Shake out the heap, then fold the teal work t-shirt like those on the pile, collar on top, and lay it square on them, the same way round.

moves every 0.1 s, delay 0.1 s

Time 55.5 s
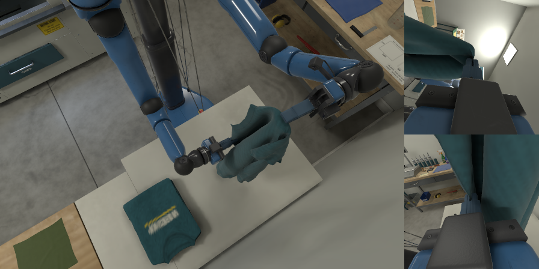C573 R534715313586517548548500413003e446722353 L550627300411509456492400496003e564666381

hold
hold
hold
hold
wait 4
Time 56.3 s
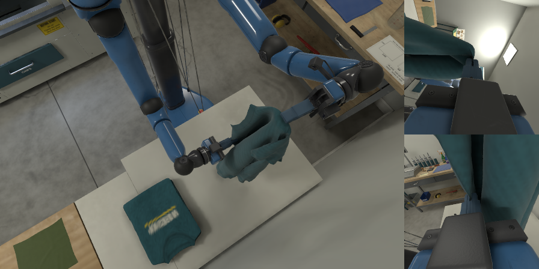C573 R534715313586517548548500413003e446722353 L550627300411509456492400496003e564666381

hold
R497494498497502499500 L502499503499498500500
R494489495494504499500 L505499505500494500500
R491483492491506499500 L508499507500491500500
R490478490489508498500 L510499509500489500500
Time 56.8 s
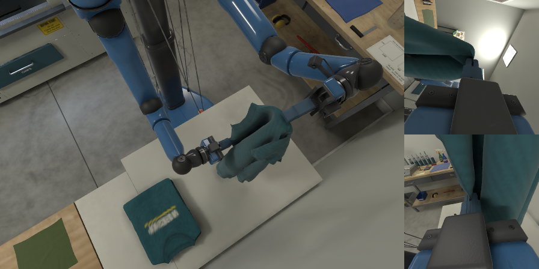C573 R533712311588520543545494411003e444723354 L551627301414509450492400495003e565670383

R489476489487510498500 L510499509500488500500
R488476488487510498500 L510500509500487500500
R489476488488509498500 L510500509500487500500
R489476489488509498500 L510499508500488500500
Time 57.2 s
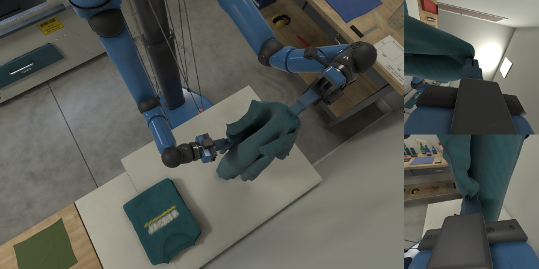C573 R528703307593524528533478408003e442724355 L555627305423510437493400494003e566677387

R489476489487510498500 L511499507500488500500
R490475489487510498500 L511500508500488499500
R491475490488510498500 L510500509500487499500
R491475490488510498500 L510499509500487500500
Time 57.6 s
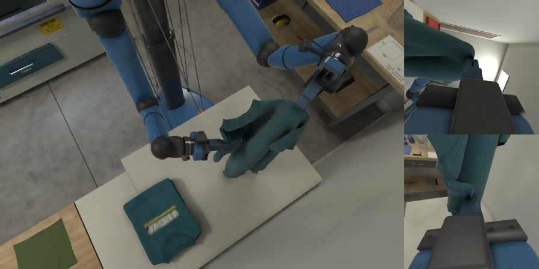C573 R523690301597524507517457411003e440725355 L561627308439511422493401492003e566686392

R491475490487509498500 L510499508500488500500
R491474490487509498500 L510500508501488500500
R492475490487510498500 L510500508501487500500
R493475491488510499500 L510499507500487499500
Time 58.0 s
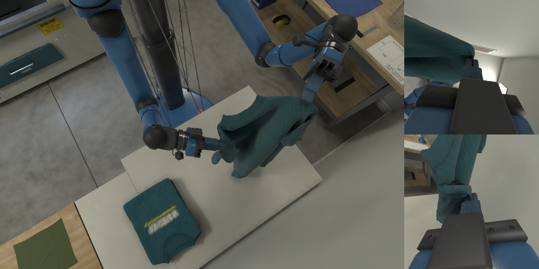C573 R519679296597521488503441420003e440724354 L566627312455512411495401489003e566690394

R493475492488509500500 L509499507500487499500
R493475492488510502500 L509500508501487500500
R493476492489510505500 L509500508501487500500
R494476492490509507500 L509499508500486500500
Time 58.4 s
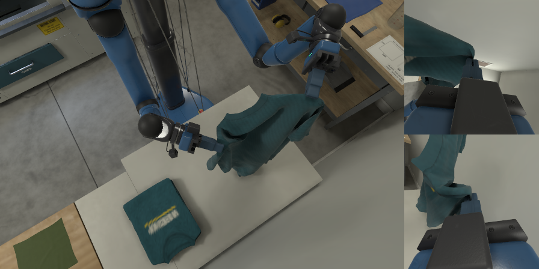C573 R516668292593519470493427432003e443722351 L570627315474513404497401488003e564693395

R494476492490509507500 L509499508500486500500
R493476492490510507500 L509500508501486500500
R493476493490510508500 L509500508501486500500
R493475494489510508500 L509500509501486500500
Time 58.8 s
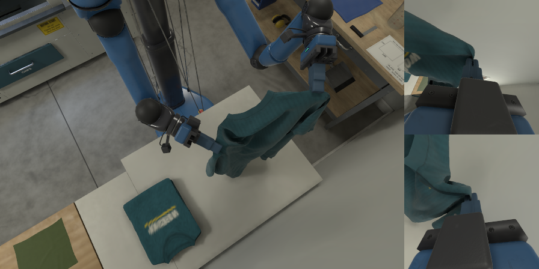C573 R513658289585524454493417445003e449716345 L574627319496514401500401486003e561696395

R493475494489510507500 L508499509501486500500
R494475494490510507500 L508500509501486500500
R494475494490510508500 L508500509501485500500
R494475494490510508500 L508500509501485500500
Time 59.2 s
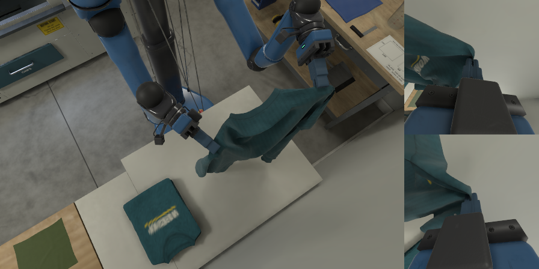C573 R510647286574524438497408460003e457708341 L578627323517515403503401485003e558697393

R494474494490509507500 L507499509501486500500
R494474495490509507500 L507499509501486500500
R495474496489510507500 L507499509500486500500
R495475496490510507500 L506500509500486500500
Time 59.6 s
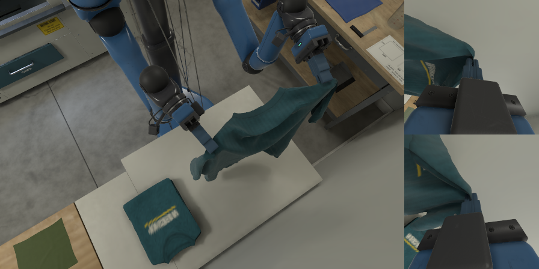C573 R508637283563522426502404473003e463702339 L581627326535516408506401485003e554697391

R496480497492508506500 L505500508501489500500
R497485499494506504500 L503500505501492500500
R498492500496503502500 L502499503500495500500
R500497500
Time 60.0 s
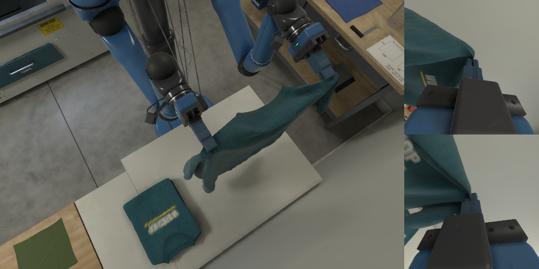C573 R506628282551517416508402485003e470697339 L584628329551517415509401485003e549697388

hold
hold
hold
hold
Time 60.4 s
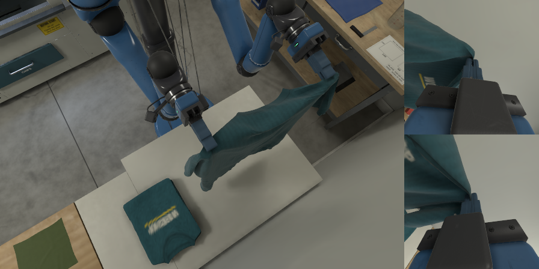C573 R506628282551517416509401485003e470697339 L584627329551517416509401485003e549697388

R499499501 L499499500
hold
hold
hold
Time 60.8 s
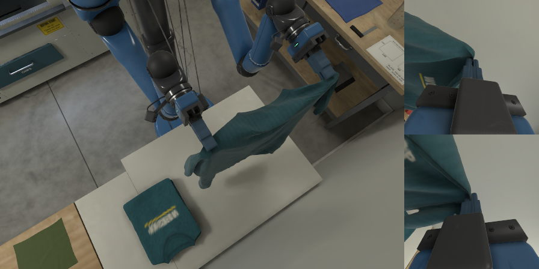C573 R506628282551517416509401485003e470697339 L584627329551517416509401485003e549697387

hold
hold
hold
hold
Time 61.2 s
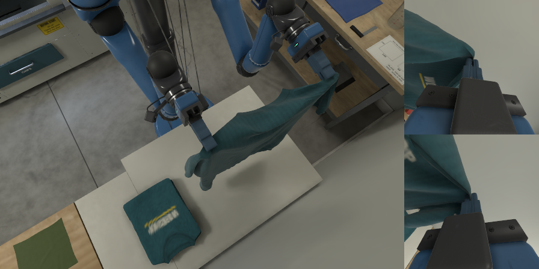C573 R506628282551517416508401485003e470697339 L584627329551517416509401485003e549697387

hold
hold
hold
hold
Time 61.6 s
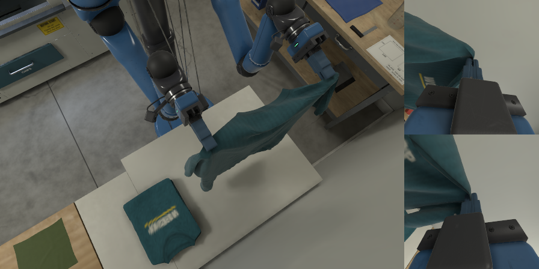C573 R506628282551517416508401485003e470697339 L584627329551517416509401485003e549697387

hold
hold
hold
hold
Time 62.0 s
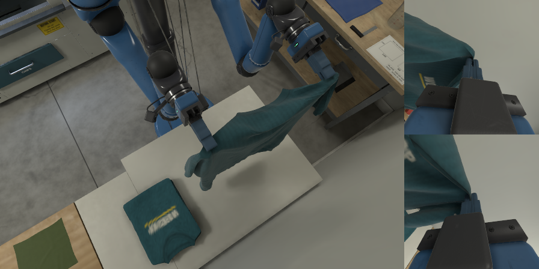C573 R506628282551517416508401485003e470697339 L584627329551517416509401485003e549697387

hold
hold
hold
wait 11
R498485494 L501485496
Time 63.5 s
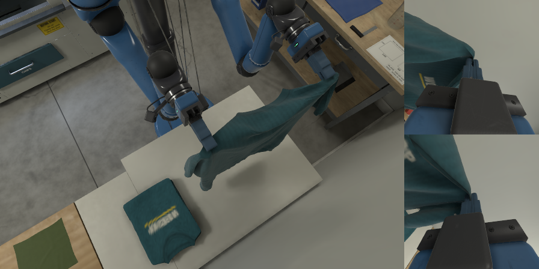C573 R506628282551517416508401485003e470697339 L584627329551517416509401485003e549697387

R496468487 L502469491
R497455486 L505456490
R500452488 L507452492
R500468494 L505467497500500500500
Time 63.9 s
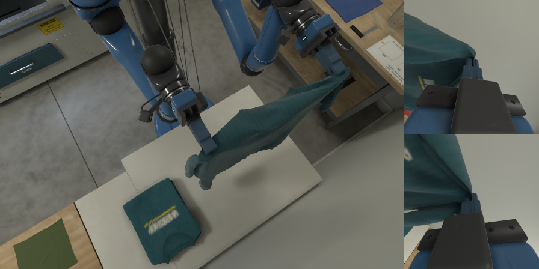C573 R506613277551517416509401485003e473680329 L585613325551517416509401485003e553680380

R500496500500500501500 L502496501501500501500
R500546502506500504500 L500546503506500504500
R500582502511500507500 L499582502511500507500
R500561500508500505500 L500561500508500505500
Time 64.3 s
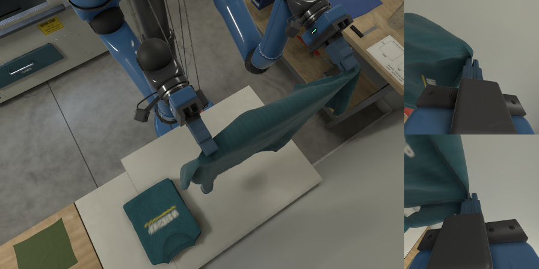C573 R506622276550525417513403479003e470690333 L586622325550525417513403479003e551690384

R500512500502500501500 L500513500502500501500
R500451500493500496500 L500451500493500495500
R499411500486500492500 L499411500486500491500
R498433502489500493500 L498433502490500494500
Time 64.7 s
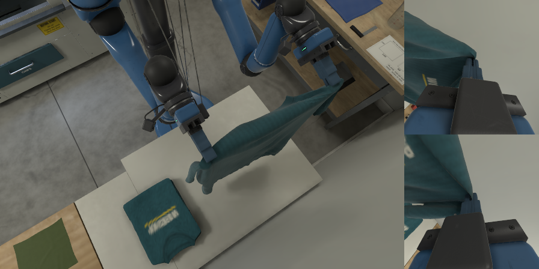C573 R506617275551521417511402482003e472681330 L587617324551521416511402482003e553681380

R499484503497500498500 L499484503497500498500
R500548501507500504500 L500548501507500504500
R500588499514500508500 L501588500514500509500
R501567499510500507500 L501566499510500507500
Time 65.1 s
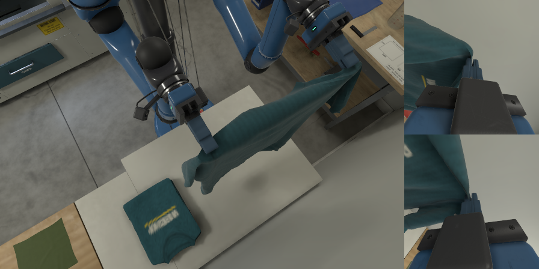C573 R505615277551520416510402483003e472683331 L586615326551520416510402483003e553683381

R500515500502500502500 L500514499503499502500
R499451501493500496500 L499451500493499495500
R498410501486500492500 L499410502486500491500
R498433503489500494500 L498433504490500493500
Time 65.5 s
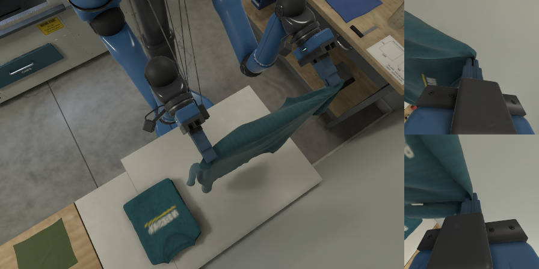C573 R506623275550524417513403479003e470688332 L587623324551525417513403479003e551687383

R499484503496500497500 L499484503496500498500
R501544500502500501500 L500544499502500501500
R501582498506500503500 L501582498505500503500
R501562498504500503500 L501562498504500503500
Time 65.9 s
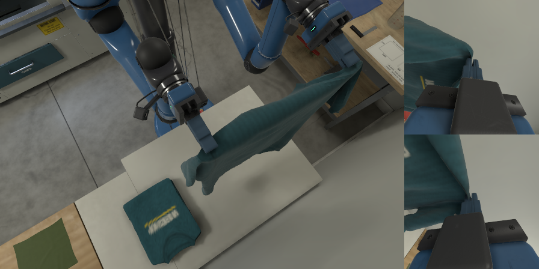C573 R506620276551517416509401485003e469693335 L586619325551518416509402485003e550693385

R500520499 L500521500
R499501502
hold
hold
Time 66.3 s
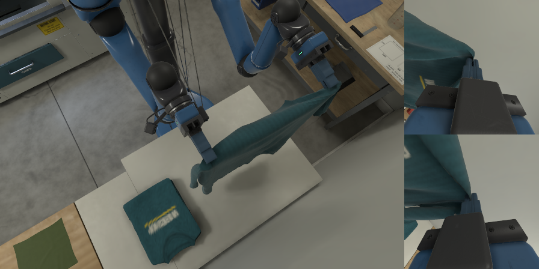C573 R506630275551520416511402483003e467697337 L586630325551521417511402482003e549696387

hold
R500500499
hold
R500500499 L501500499
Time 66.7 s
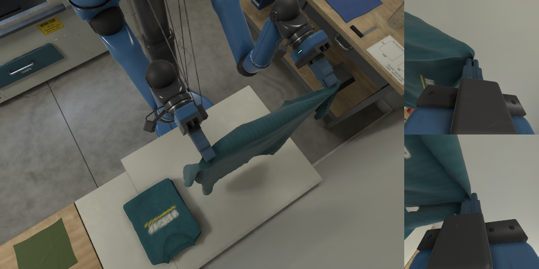C573 R506630276551520416511402483003e467697337 L586630325551521417511402482003e549696387

R500500499
hold
hold
hold
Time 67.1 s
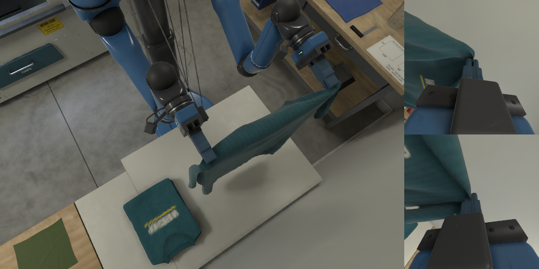C573 R506630275551520416511402483003e467697337 L586630325551521417511402482003e549696387

L500500500
hold
hold
hold
